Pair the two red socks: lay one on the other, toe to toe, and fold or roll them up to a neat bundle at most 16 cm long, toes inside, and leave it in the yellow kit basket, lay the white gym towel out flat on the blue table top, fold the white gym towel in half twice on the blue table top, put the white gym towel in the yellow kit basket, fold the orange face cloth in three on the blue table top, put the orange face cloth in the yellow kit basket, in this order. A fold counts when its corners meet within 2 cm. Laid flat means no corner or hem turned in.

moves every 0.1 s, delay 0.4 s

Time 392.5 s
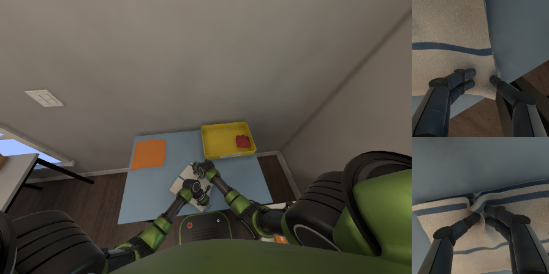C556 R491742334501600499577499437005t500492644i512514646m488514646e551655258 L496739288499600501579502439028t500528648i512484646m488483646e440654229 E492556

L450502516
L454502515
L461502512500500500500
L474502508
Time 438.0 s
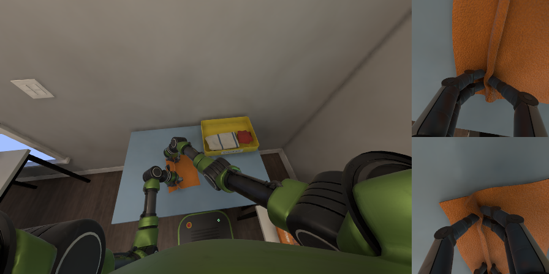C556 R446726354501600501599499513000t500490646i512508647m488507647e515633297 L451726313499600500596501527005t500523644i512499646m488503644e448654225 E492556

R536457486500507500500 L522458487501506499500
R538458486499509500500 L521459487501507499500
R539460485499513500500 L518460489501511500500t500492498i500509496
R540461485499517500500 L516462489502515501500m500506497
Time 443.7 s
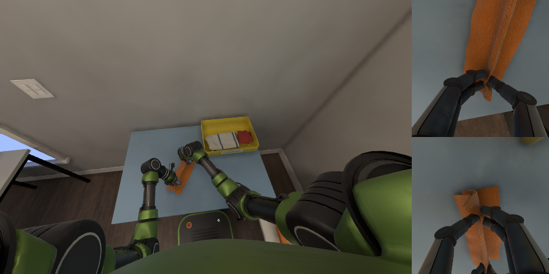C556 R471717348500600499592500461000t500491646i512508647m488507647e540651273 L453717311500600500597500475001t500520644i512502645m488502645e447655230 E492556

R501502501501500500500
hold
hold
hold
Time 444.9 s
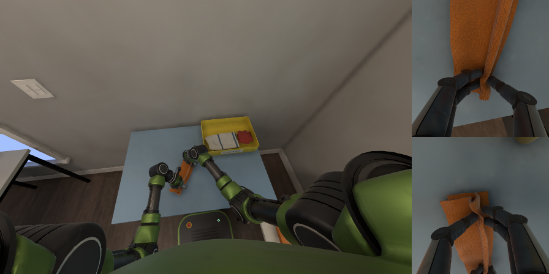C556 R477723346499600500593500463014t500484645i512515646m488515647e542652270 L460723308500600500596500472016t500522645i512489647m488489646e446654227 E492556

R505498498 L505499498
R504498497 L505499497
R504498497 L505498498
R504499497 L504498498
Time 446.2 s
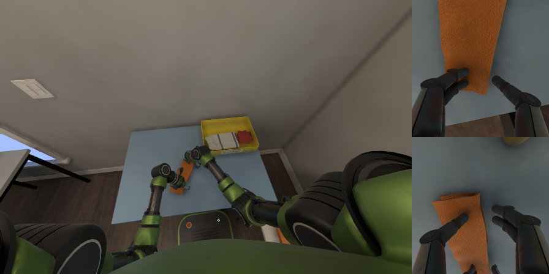C556 R480721345499600500593500463040t500471645i512528646m488528647e545653267 L463721306500600500596500472040t500529646i512472647m488472647e445654225 E492556

L500497499
R500499500
hold
hold
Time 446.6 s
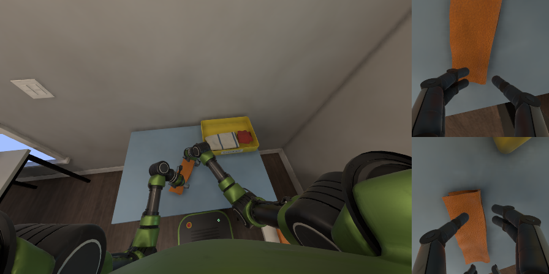C556 R480713345499600500593501463040t500471645i512528646m488528647e545653267 L463713306500600500596500472040t500529646i512472647m488472647e445654225 E492556

hold
R486501502
R470504506
R451506510
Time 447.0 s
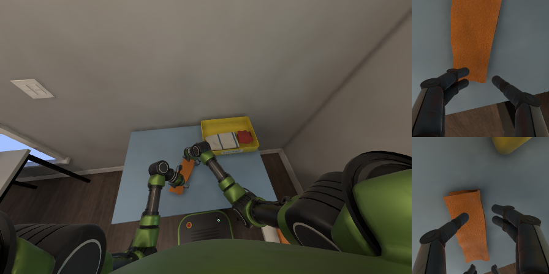C556 R480712345500600500593500463040t500471645i512528646m488528647e545653267 L463712306500600500596500472040t500529646i512472647m488472647e445654225 E492556

R440508513
R435509514
R439510512
R455515508501500500500
R473520505
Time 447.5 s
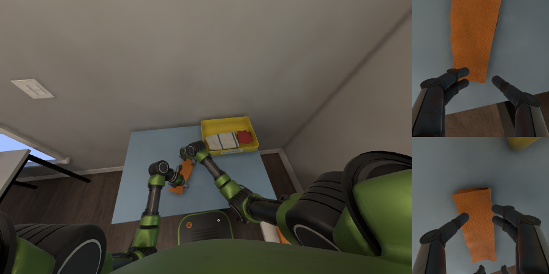C556 R471714347500600500593500463040t500471645i512528646m488528647e540652272 L463712306500600500596500472040t500529646i512472647m488472647e445654225 E492556

R489524502
R498523500
R505516497
R509508496
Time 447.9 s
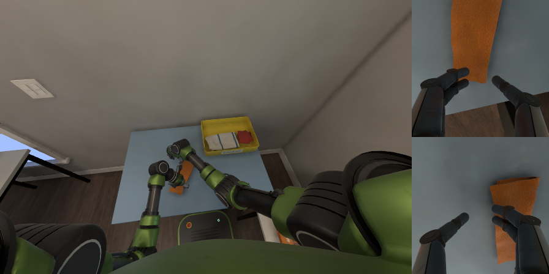C556 R450719352501600500593499463040t500471645i512528646m488528647e524643285 L463712306500600500596500472040t500529646i512472647m488472647e446654225 E492556

R512502495
R512500495
R509499496
hold
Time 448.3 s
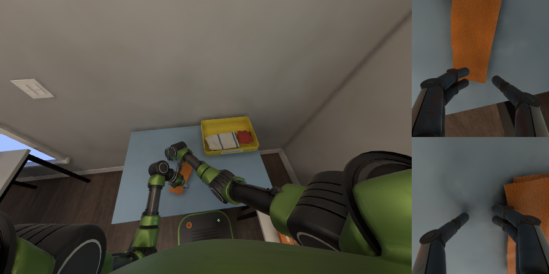C556 R448726352500600500593500463040t500471645i512528646m488528647e522642287 L463712306500600500596500472040t500529646i512472647m488472647e446654225 E492556

hold
R501500499
hold
hold
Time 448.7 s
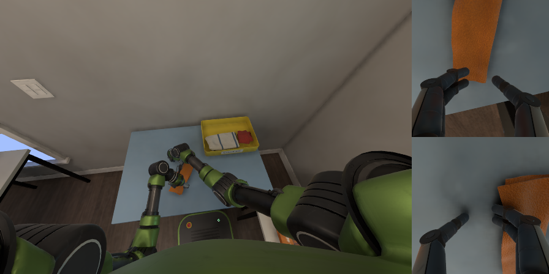C556 R452726351500600500593500463040t500471645i512528646m488528647e525644284 L463712306500600500596500472040t500529646i512472647m488472647e446654225 E492556

R499487500 L489499504
R499475499 L476499509
R508469491499499499500 L467499514
R520472480499499497500 L466500516500500501500
R534480468498500496500 L472501516
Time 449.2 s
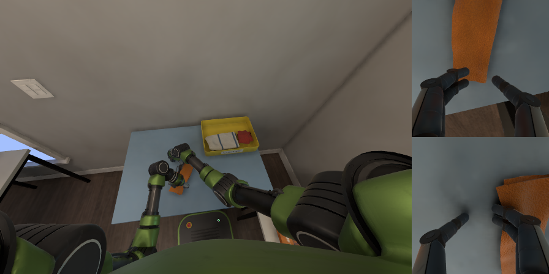C556 R452726351500600500593500463040t500471645i512528646m488528647e525644284 L463712306500600500596500472040t500529646i512472647m488472647e446654225 E492556

R544488460498500495500 L478501516500501502500
R550494455497500495500 L483500515501501502500
R552497453497500495500 L484500515501501502500
R550498455497500495500 L485500515501501502500
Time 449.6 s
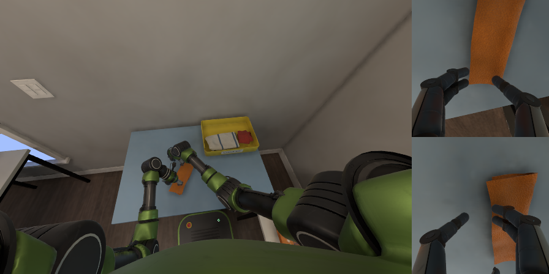C556 R456717347502600500593498464040t500471645i512528646m488528647e529647280 L452712311500600500596500472040t500529646i512472647m488472647e447654229 E492556

R546500458498500495500 L485501516500501502500
R535506468498500496500 L490502521501502503500
R523513478499500497500 L496503527501503504500
R512519489 L501504531502504505500
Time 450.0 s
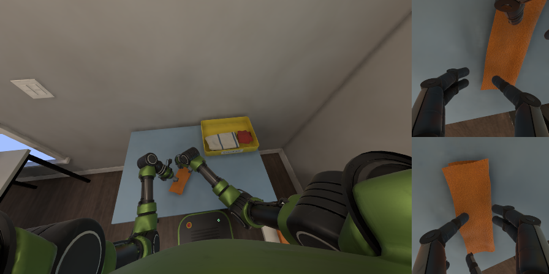C556 R472715332507600497593492464040t500471645i512528646m488528647e542653266 L445713317498600500596502471040t500529646i512472647m488472647e446655236 E492556

R505521495 L503504533502504505500
R501522499 L504504531502504505500
R499519500 L504503528502503505500
R494513501 L503502518
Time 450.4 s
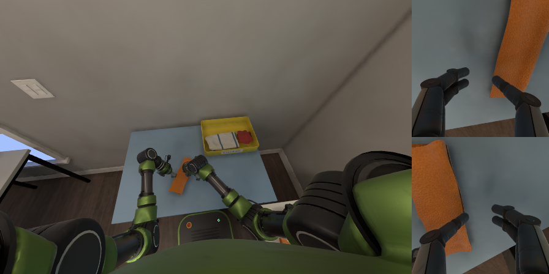C556 R483717322511599495593488464040t500471645i512528646m488528647e552655256 L442714325495600501595505468040t500529646i512472647m488472647e444655244 E492556

R490506503500500500500 L502500509
R487501504
R486499505 L500499500501501500500
R486500505
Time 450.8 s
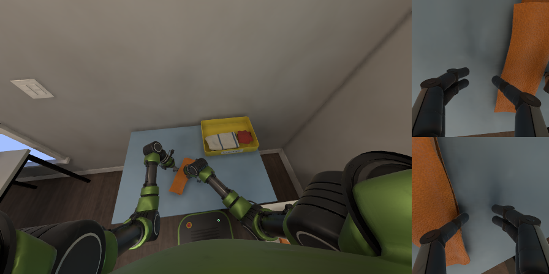C556 R483725321512599495592487464040t500471645i512528646m488528647e552655255 L443716336489599504593512464040t500529646i512472647m488472647e444653254 E492556

R486499505
R490500503
R495499501
hold
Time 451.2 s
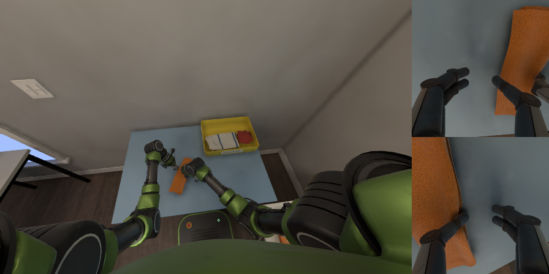C556 R479725323512599495592487464040t500471645i512528646m488528647e548654259 L443716337489599504592512464040t500529646i512472647m488472647e444653255 E492556

hold
R502498499
R502497499
R499497500
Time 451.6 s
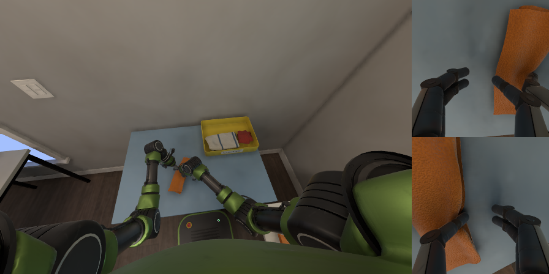C556 R476725324512599495592487464040t500471645i512528646m488528647e547654260 L443716337489599504592512463040t500529646i512472647m488472647e444653255 E492556

R494497501
R491498502
R491499503
R494500502
hold
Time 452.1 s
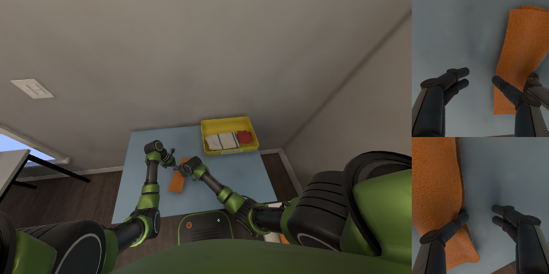C556 R476725324512599495592487464040t500471645i512528646m488528647e546654261 L443716337489599505592512463040t500529646i512472647m488472647e443653255 E492556

hold
hold
R502496499
R503493498
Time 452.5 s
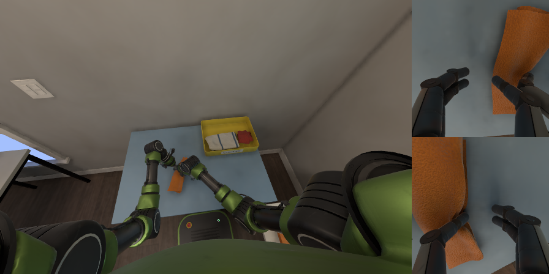C556 R473725325512599495592487464040t500471645i512528646m488528647e545654262 L443716337489599505592512463040t500529646i512472647m488472647e444653255 E492556

R503493498
hold
hold
hold
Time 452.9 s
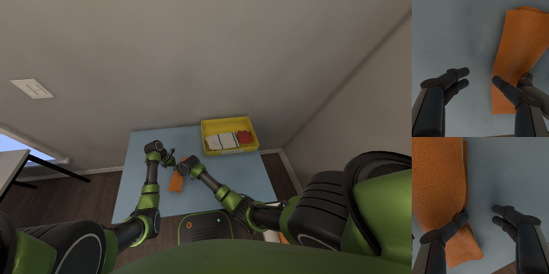C556 R473724325512599495592487464040t500471645i512528646m488528647e544654262 L443716337489599505592512463040t500529646i512472647m488472647e444653255 E492556

R499500500 L504504507
R498501500 L508509514500499500500
R497503500 L511513519
R497504500 L511514518
R498504499 L507514512
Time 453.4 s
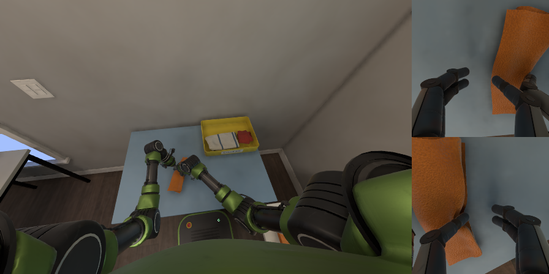C556 R474723325512599495592487464040t500471645i512528646m488528647e545654262 L443716337489599505592512463040t500529646i512472647m488472647e444653255 E492556

R499505499 L504514506
R500505499 L502514501
R500505499 L501513500
L501509500
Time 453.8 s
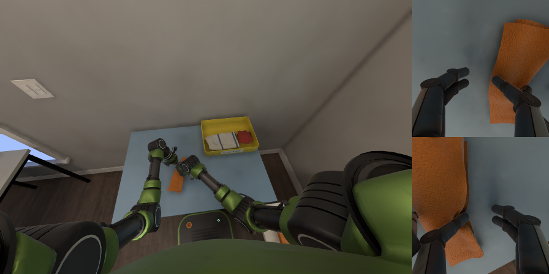C556 R473724325512599495592487464040t500471645i512528646m488528647e544654262 L446720342488599504593512464040t500529646i512472647m488472647e444652261 E492556

R501503499
Rt500498501
hold
Rt500497501
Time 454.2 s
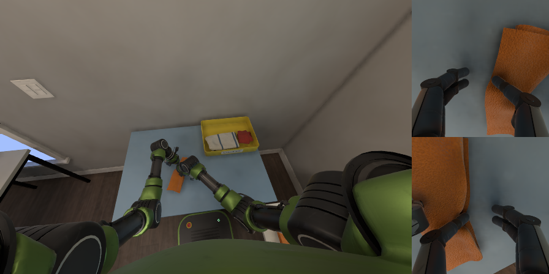C556 R472725325512599495592487464039t500472645i512528646m488528647e544654263 L447725344489599504593512464040t500529645i512472647m488472647e444651263 E492556

hold
L496503501t500502501
Rt500496501 L489503503
L483504506
Rt500496501 L479504507501500502500t500500501
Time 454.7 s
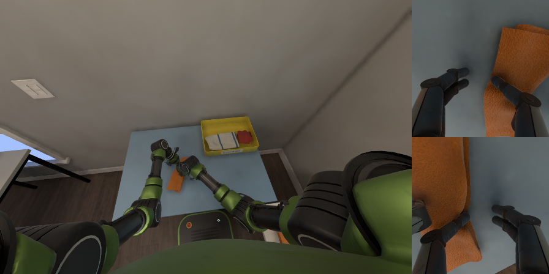C556 R472725326511599495593488464038t500473645i512528646m488528647e544654263 L447725345489599504593511464039t500528645i512472647m488472647e443651264 E492556

Rt500496501 L477504507
Rt500496501 L476505507t500495500
L475506507t500493500
Rt500496501 L476506507t500492500
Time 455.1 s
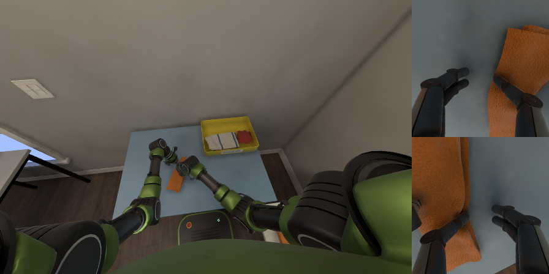C556 R472725326511599495593488464039t500472645i512528646m488528647e543654263 L444725346490599504593511464044t500533646i512472647m488472647e442651266 E492556

L479506506t500490499
hold
Lt500492499
Rt500495501
